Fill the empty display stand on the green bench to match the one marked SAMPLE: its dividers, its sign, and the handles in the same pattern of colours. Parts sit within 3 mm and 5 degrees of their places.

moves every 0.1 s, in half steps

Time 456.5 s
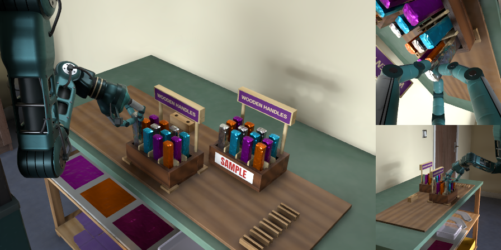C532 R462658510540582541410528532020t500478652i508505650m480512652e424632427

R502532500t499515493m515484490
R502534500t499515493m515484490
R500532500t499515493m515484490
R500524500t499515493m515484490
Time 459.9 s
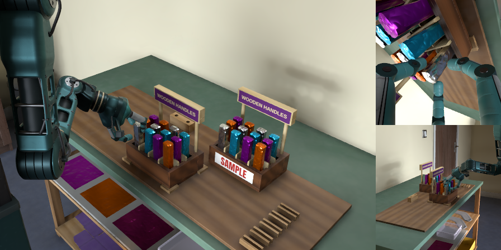C532 R463667510541581541410529532042t500470652i523513652m473516652e424631426

R500492502i502501500
R500490502
R500490500
R500488500
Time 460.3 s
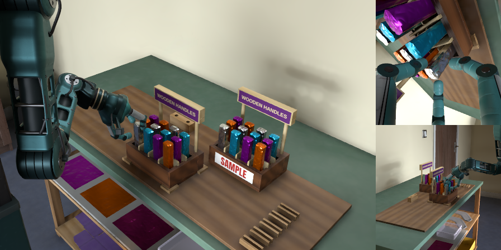C532 R463665510541581541410529532041t500471652i525514652m475515652e424631426

R500486500
R500482498
R497474494
R493468493
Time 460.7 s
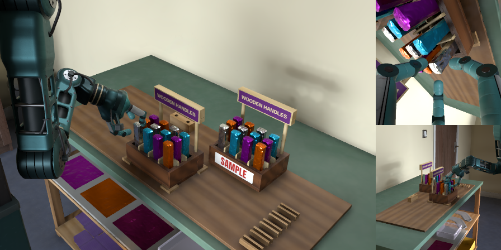C532 R462661509541581541410529532041t500471652i525514652m475515652e424631426

R495478494
R498492498
hold
hold
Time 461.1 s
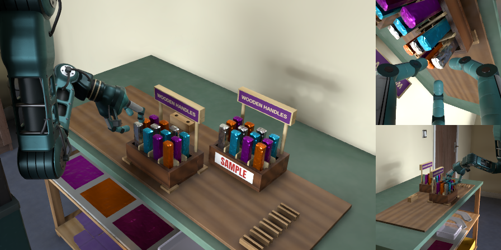C532 R461658509541581541410529532041t500471652i525514652m475515652e425631426

R500482500t500497500i503502500m498501500
R500464500t500491500i508504500m493504500
R500452502t500487500i511507500m489506500
R500448500
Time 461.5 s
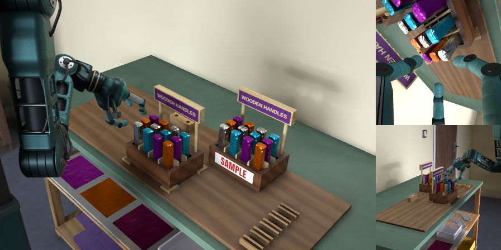C532 R461652509541581541410529532056t500463653i532518652m469518652e424632428

R500450500
R500460500
R500478502
hold
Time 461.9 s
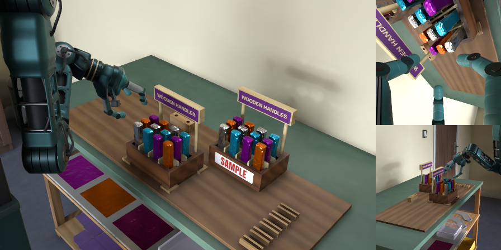C532 R461643509541581541410529532068t500458653i537521652m464521652e424633432

hold
hold
hold
hold
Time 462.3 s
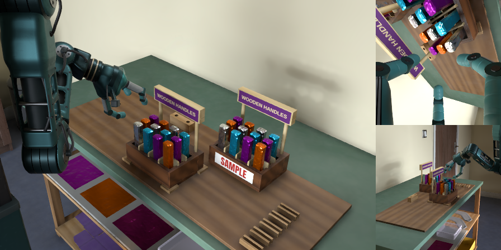C532 R461643509541581541410529532068t500458653i537521652m464521652e424633433

hold
hold
hold
hold
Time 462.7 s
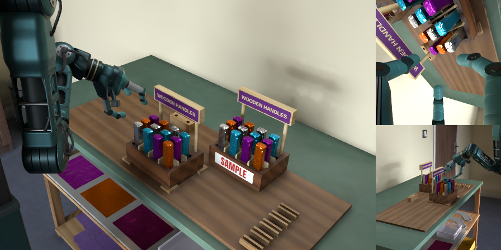C532 R461643509541581541410529532068t500458653i537521652m464521652e424633433

done
